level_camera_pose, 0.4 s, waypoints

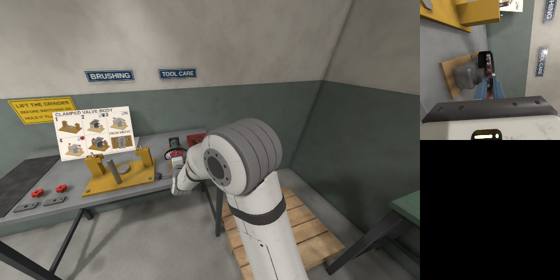R -170 457 572, -29 18 94, -5 -98 17, 12. Base. Camera 1367, 0 52 85, 100 0 0
R457614393471518594495402517012 B500500500

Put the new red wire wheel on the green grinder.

R458615392471516594495401516000
